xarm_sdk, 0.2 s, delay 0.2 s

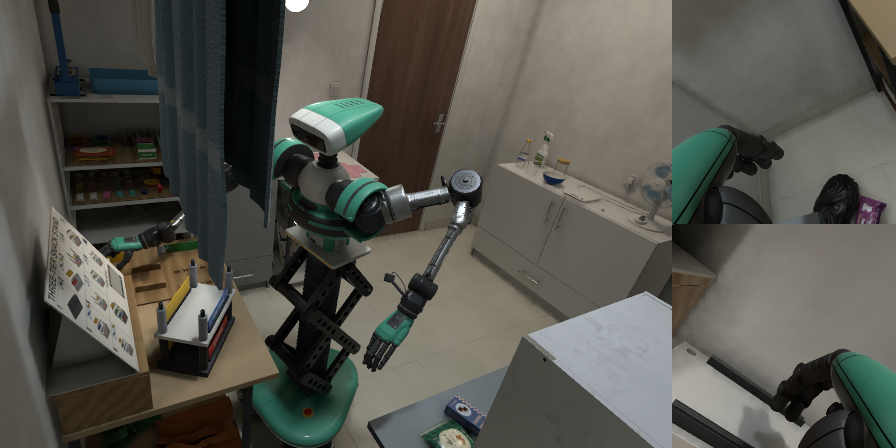R 635 -370 89, 55 -13 -82, 80 -19 57, 34, tips 14 22 124, 24 72 125, 7 71 125, -10 40 66, -21 39 60. L 172 482 151, -5 0 -100, -100 -1 5, 96, tips 15 12 123, 21 -106 124, 4 -106 125, -13 -107 122, -28 -104 102. Base. Camera 937 991 1014, -62 -62 -47, -75 65 13
right.set_servo_cartesian([634.6, -370.0, 88.8, 145.3, 0.1, 76.7])
right.set_gripper_position(305)
right.move_thumb(14.4, 22.1, 124.4)
right.move_index(24.0, 71.6, 125.4)
right.move_middle(6.7, 71.4, 125.3)
right.move_ring(-10.0, 40.5, 65.8)
right.move_little(-21.2, 38.8, 59.8)
left.set_servo_cartesian([171.7, 481.9, 150.8, 177.3, -0.1, -89.3])
left.set_gripper_position(850)
left.move_thumb(15.1, 12.0, 123.1)
left.move_index(21.1, -105.7, 124.2)
left.move_middle(4.0, -106.2, 125.3)
left.move_ring(-12.5, -106.9, 121.6)
left.move_little(-28.1, -104.4, 102.2)
base.move(0.0, 0.0, 0.0)

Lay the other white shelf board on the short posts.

right.set_servo_cartesian([634.5, -369.0, 67.0, 145.3, 0.1, 76.6])
right.set_gripper_position(268)
right.move_thumb(15.4, 25.1, 124.4)
right.move_index(24.0, 68.6, 125.5)
right.move_middle(6.7, 68.4, 125.3)
right.move_ring(-10.0, 40.4, 65.0)
right.move_little(-20.9, 38.8, 59.8)
left.set_servo_cartesian([171.4, 482.1, 150.8, 177.3, -0.1, -89.3])
base.move(0.0, 0.2, 0.0)
